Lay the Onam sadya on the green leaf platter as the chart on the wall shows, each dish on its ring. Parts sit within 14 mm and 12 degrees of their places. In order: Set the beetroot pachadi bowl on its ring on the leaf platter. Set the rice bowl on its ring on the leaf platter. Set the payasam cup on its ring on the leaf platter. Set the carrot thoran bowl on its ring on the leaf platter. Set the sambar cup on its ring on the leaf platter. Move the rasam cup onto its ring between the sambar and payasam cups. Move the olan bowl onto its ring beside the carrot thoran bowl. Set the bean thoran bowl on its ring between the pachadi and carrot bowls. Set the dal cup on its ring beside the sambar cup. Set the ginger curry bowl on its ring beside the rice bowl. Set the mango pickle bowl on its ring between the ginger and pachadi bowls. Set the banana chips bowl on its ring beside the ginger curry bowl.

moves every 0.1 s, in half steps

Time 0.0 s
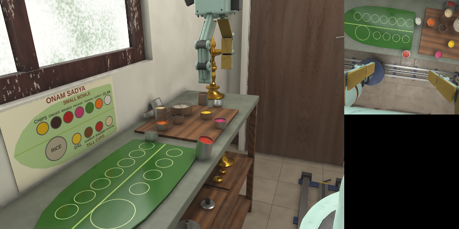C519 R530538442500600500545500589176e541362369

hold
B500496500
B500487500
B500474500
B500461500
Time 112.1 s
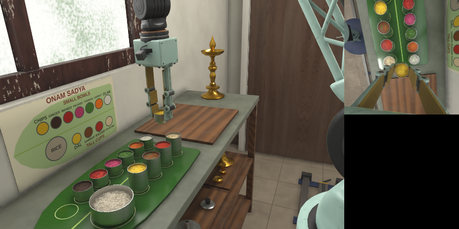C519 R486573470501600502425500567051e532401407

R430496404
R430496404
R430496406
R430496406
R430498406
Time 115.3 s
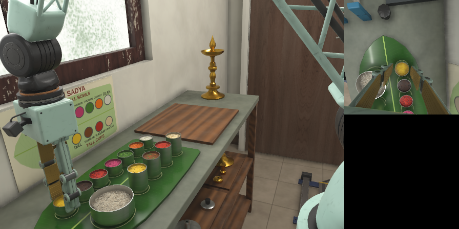C519 R430594392500600500425500566065e489409371

R536414497500500500540
R546410498500500500540
R557412495500500498540
R563412495500500498540
R563416495500500498540
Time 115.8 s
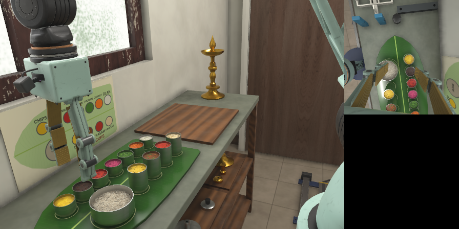C519 R442571391498600500425498566105e513395364

R565416495498500496540
R561418495498500496540
R558424497498500496540
R550436496500500496528
R538450497
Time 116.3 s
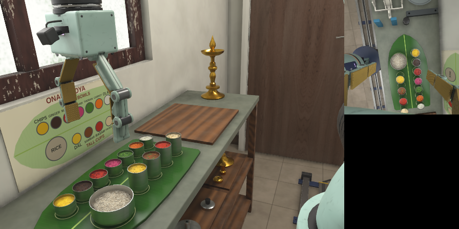C519 R457551390498600500425498566176e537385357

R524466498
R514480499
R506492501
hold
hold
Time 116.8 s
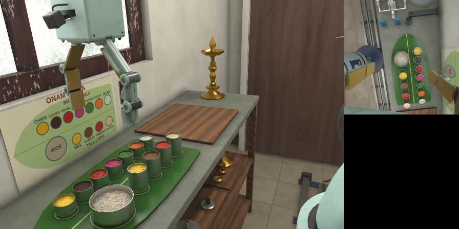C519 R461546390499600500425499566176e543383355

hold
hold
hold
hold
hold
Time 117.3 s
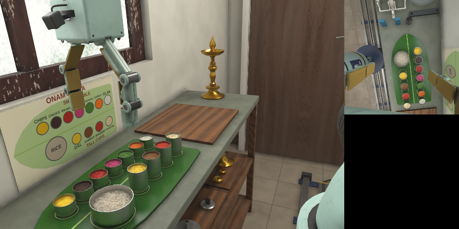C519 R461546390500600500425500566176e542383355

hold
hold
hold
hold
hold
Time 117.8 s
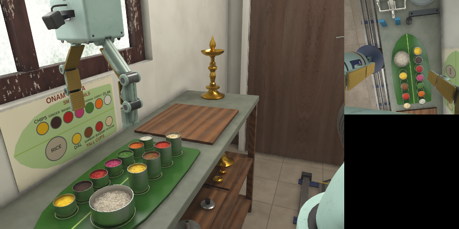C519 R461546390500600500425500566176e542383355

done
